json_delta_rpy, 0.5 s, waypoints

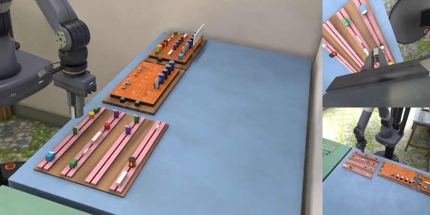R 451 -44 101, 0 -1 -100, -100 0 0, 15. Base. Camera 1107 -740 696, -41 75 -52, 85 52 6

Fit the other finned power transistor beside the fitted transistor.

{"arm": {"position": {"x": 12.2, "y": 98.1, "z": 0.4}, "rotation": {"roll": 0.2, "pitch": -0.2, "yaw": -52.2}, "grip": 0.00}, "base": {"forward": 0.0, "left": 0.9, "turn_left": 0.0}}
